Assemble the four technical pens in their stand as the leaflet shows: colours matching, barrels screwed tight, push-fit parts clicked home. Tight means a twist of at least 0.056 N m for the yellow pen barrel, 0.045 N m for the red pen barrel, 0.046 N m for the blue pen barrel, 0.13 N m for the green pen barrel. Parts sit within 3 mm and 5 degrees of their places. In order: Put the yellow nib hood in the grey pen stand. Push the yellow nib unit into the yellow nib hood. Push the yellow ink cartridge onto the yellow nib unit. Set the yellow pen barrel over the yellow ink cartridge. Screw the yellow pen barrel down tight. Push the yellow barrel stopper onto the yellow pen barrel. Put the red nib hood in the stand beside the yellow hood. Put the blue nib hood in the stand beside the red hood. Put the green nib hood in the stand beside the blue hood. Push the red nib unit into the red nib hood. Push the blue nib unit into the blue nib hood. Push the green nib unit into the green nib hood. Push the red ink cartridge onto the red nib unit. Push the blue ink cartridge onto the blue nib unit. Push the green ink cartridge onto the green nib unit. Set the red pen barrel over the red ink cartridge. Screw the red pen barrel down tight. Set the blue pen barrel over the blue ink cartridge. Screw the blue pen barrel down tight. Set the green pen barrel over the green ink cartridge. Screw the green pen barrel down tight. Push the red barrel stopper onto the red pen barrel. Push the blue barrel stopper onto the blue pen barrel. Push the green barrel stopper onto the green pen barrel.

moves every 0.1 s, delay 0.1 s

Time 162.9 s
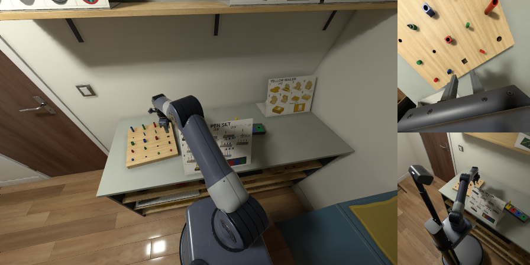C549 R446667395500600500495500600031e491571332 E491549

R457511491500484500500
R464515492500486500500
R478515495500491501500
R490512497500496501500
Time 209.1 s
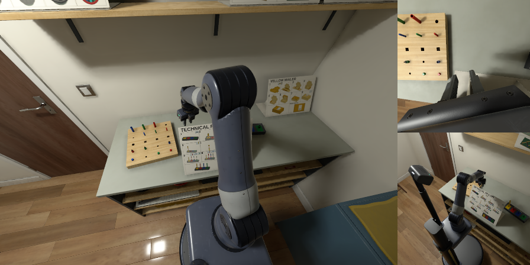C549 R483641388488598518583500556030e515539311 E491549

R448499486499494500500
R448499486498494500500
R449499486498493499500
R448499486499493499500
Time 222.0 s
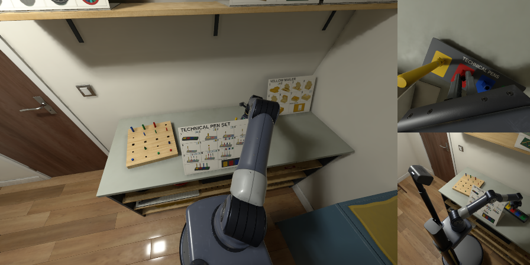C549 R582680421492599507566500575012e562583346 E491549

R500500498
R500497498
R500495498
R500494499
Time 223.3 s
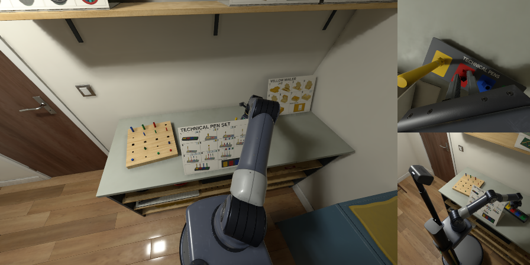C549 R582680420492599506566500575022e562582345 E491549

hold
hold
hold
R500488499
R500476499
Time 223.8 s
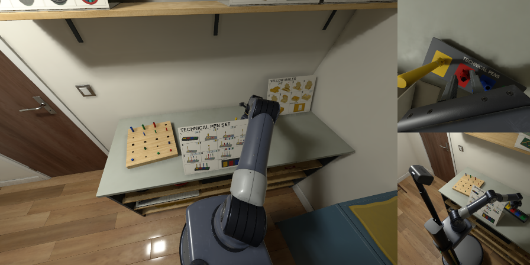C549 R581680420492599506566501575030e562582345 E491549

R500469498
R498466498
R495464497
R491465497
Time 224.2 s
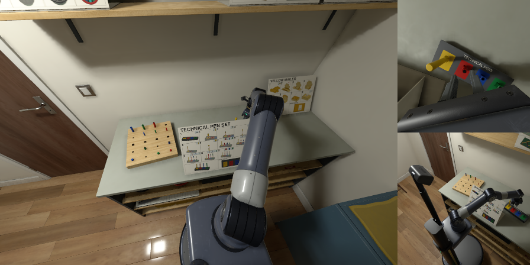C549 R581666420492599507566500575030e561575342 E491549

R483466495500501500500
R475467492500502499500
R465475489
R456484487499502500500
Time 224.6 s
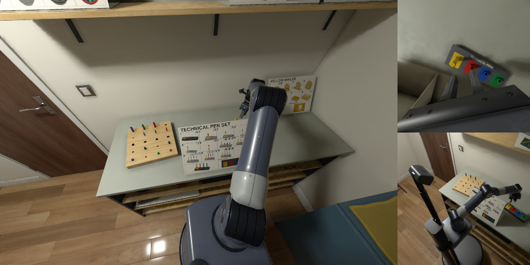C549 R574653418493600507567500574030e556565338 E491549

R452492485499502500500
R450497485499502499500
R449499485499503499500
R448499485
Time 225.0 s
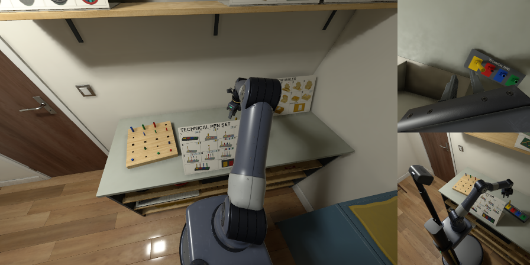C549 R551649411495600506570500571030e545555332 E491549

R449499484499502500500
R450499485499503499500
R449499485
R449499485499502500500
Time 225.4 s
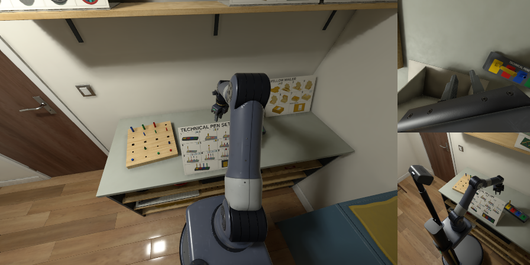C549 R531649406496600505573500569030e534550328 E491549

R449499485499503500500
R450499485499503500500
R450499485499502500500
R449500485499502500500
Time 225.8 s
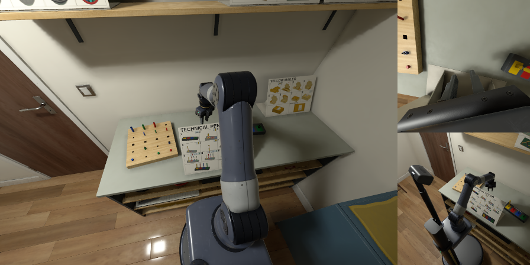C549 R506649398497600504575500566030e524547325 E491549

R450500485499502500500
R450499485499502500500
R449499485499502500500
R450499486499503500500
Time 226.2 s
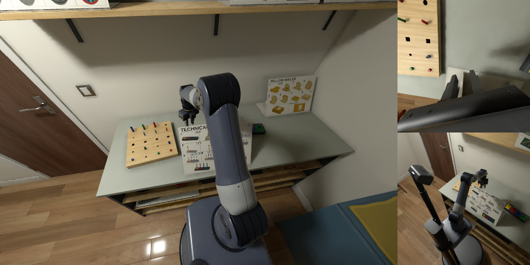C549 R486649392498600502577500564030e513548322 E491549

R450501486499503500500
R452505486499502500500
R458514487499502500500
R465523489
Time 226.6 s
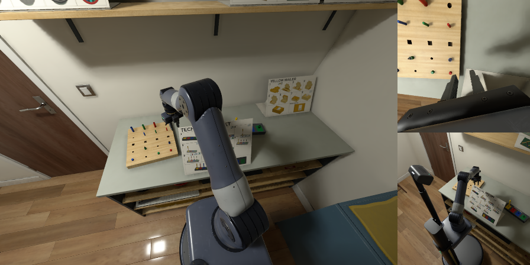C549 R461651385500600500580500560030e502551321 E491549

R475530492500501500500
R484533495
R490534497
R495533498
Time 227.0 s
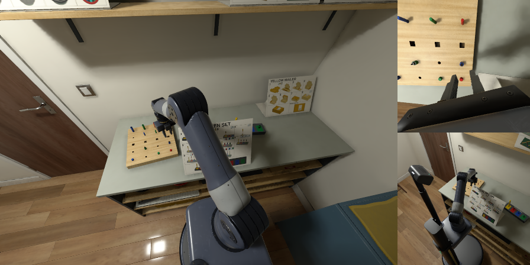C549 R451665383500600500581500559030e493559324 E491549

R499525498
R501516499
R501508499
hold
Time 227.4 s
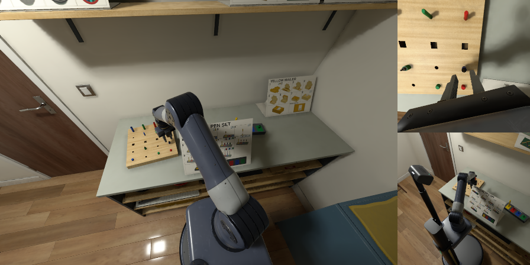C549 R450675382500600500581500559030e490565327 E491549

hold
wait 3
R502498500
hold
R502499500
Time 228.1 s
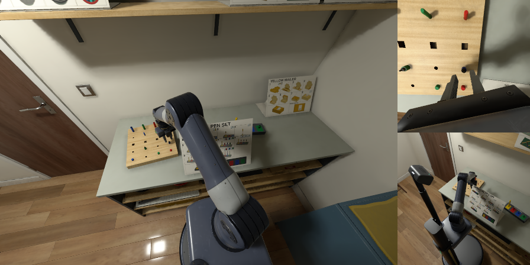C549 R450675382500600500581500559030e490566327 E491549

hold
hold
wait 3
R501506499
R500514500
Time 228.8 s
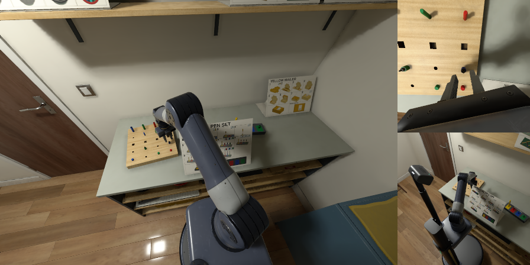C549 R450676382500600500581500559030e490566327 E491549

R500517500
R501516499
R501512499
R501509499
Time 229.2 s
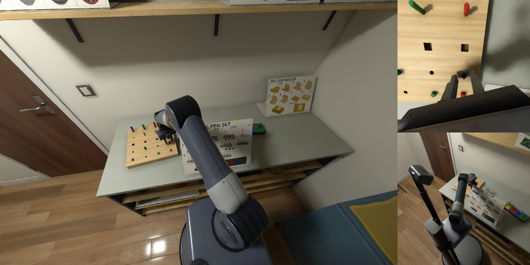C549 R450683382500600500581500559030e489570329 E491549

R501504499
hold
hold
R501499500500500500470
hold
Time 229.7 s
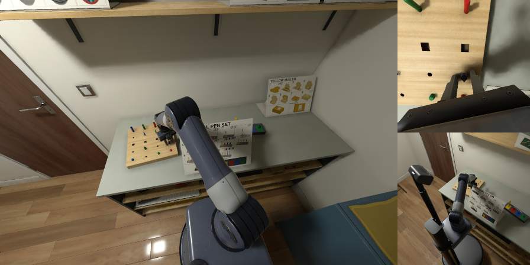C549 R450685382500600500581500559030e488571330 E491549

hold
hold
hold
hold
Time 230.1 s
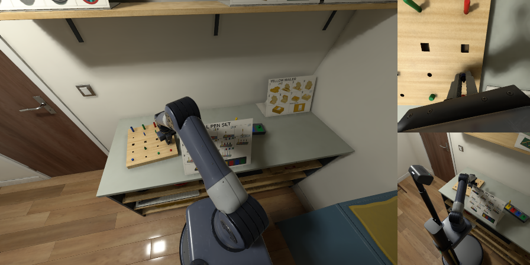C549 R450685383500600500581500559012e488571330 E491549

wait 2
R501489499
R501479499
R502474499
R502473499
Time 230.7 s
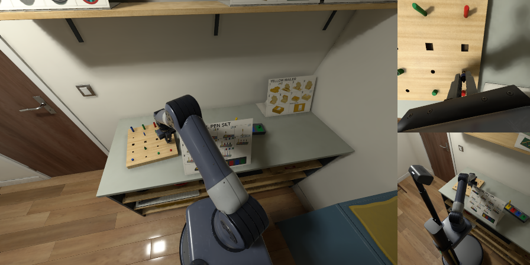C549 R450681383500600500581500559012e489569329 E491549

R503471499
R504470500500501500500
R507469501
R511468502500501500500
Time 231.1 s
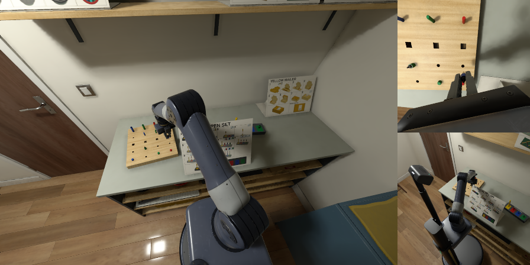C549 R451667383500600500581500558012e492562325 E491549

R517467503500502500500
R524469504500503500500
R535476507499503500500
R543484510499504500500
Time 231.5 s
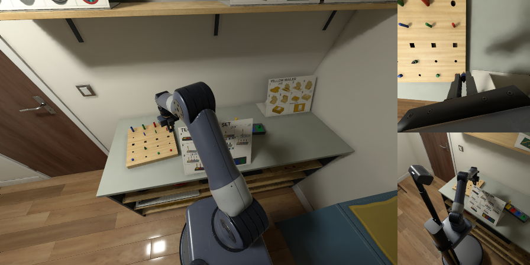C549 R458655385500600500583500556012e498554322 E491549

R548491511500505500500
R550496511500506500500
R552499512500506500500
R553500512500506499500
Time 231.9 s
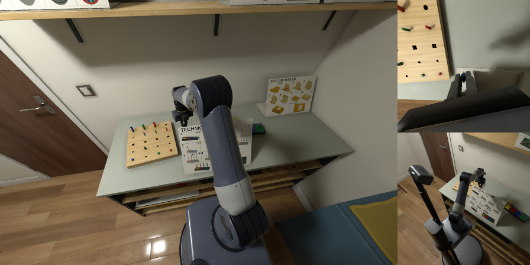C549 R480650390499600499587501549012e509550323 E491549

R552499512501505499500
R552499512501505500500
R553499512500506500500
R552499512500506500500
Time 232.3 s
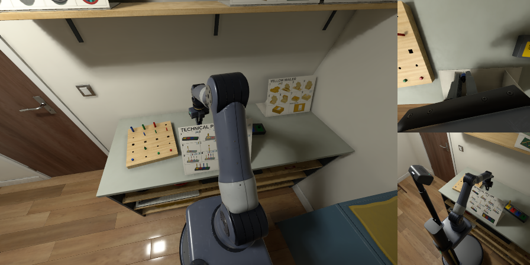C549 R503650396499600500591501541012e519548325 E491549

R552500512500506499500
R552500511500505499500
R552499511500505500500
R552498512500506500500
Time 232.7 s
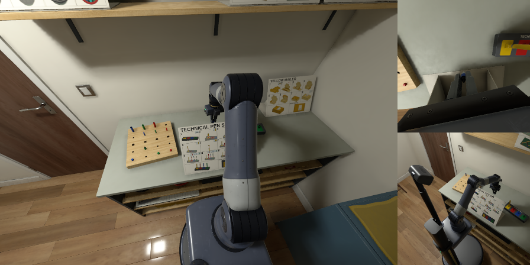C549 R523651401500600500594500534012e529550328 E491549

R551500512500506499500
R551500512500506499500
R552499512500506500500
R552499512501505500500
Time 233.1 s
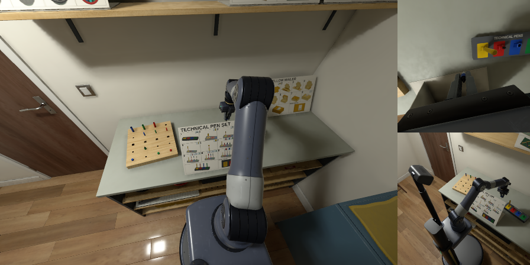C549 R546650408500600499597500526012e540554332 E491549

R551500511501505499500
R551499511500506499500
R551499512500506500500
R550501512500505500500
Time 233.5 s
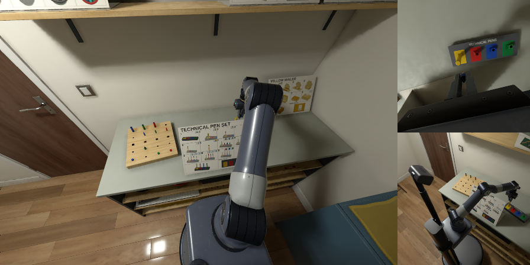C549 R571650414500600499599500516012e551561336 E491549

R548506511501505500500
R544512510501505499500
R536521508500504499500
R526529506500503500500
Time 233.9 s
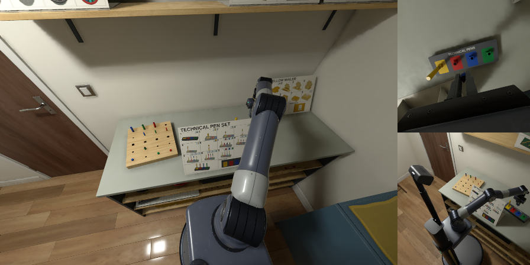C549 R590653419500600500600500510012e562574341 E491549

R517533503
R510531501501501499500
R504524500
R501516500
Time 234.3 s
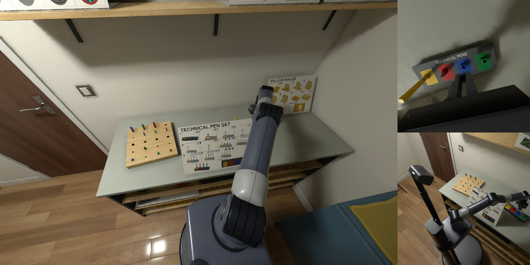C549 R598669421500600500600500506012e567587345 E491549

R500508500
hold
hold
hold
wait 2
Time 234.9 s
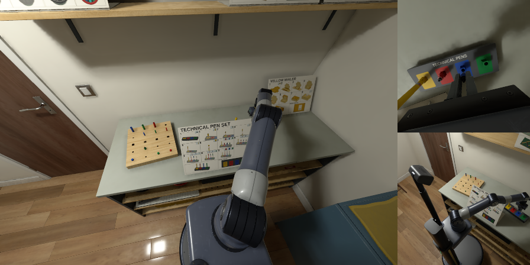C549 R598672421500600500600500506012e568589346 E491549

R498499498
hold
hold
hold
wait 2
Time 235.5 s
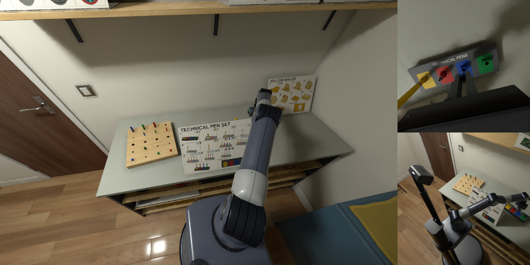C549 R598672421500600500600500506012e567589346 E491549

hold
R500501499
R500505499
R500509499
R500511499
R500511499
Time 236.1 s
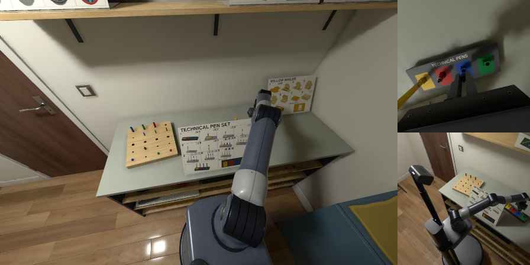C549 R598674421500600500600500506012e567590346 E491549

R500510499
R500508499
R500507499
R499506500
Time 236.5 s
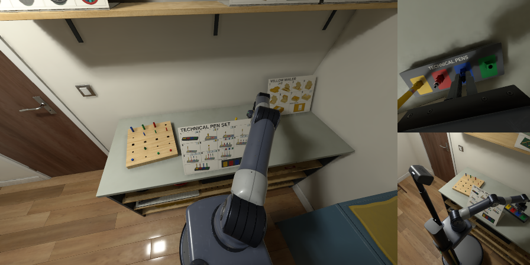C549 R598679421500600500600500506012e568593347 E491549

R499506500
R499508499
R500510498
R500510498
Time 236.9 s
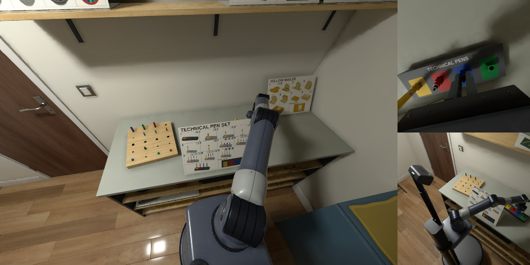C549 R598681422501600500600499506012e568594347 E491549

R500509498
R499505498
R499500499
R500497499
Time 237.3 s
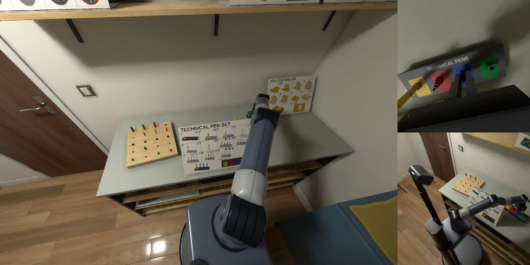C549 R598681422500600501600500506012e568594347 E491549

R500495499
R500494499
hold
hold
